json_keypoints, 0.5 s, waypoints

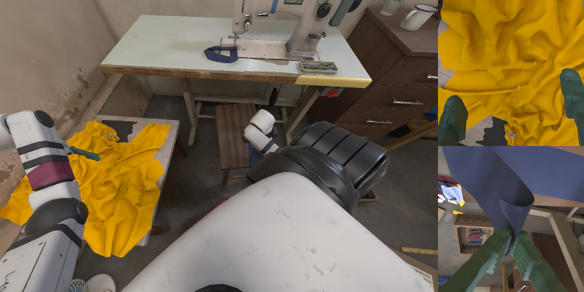R 230 -448 567, -11 -38 -92, 74 -65 18, 2. L 562 212 680, 0 0 -100, 0 100 0, 100. Camera 101 -43 1160, 38 -32 -87, -64 -77 0
{"right": {"points": [243.8, -402.2, 677.1, 222.2, -440.9, 565.0, 238.5, -455.2, 569.0]}, "left": {"points": [561.6, 212.0, 799.6, 561.7, 272.1, 679.7, 561.6, 152.1, 679.5]}}

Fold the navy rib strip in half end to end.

{"right": {"points": [324.4, -422.8, 626.5, 288.6, -476.4, 524.5, 307.1, -492.9, 529.8]}, "left": {"points": [561.6, 212.2, 799.3, 561.6, 272.3, 679.3, 561.5, 152.3, 679.3]}}
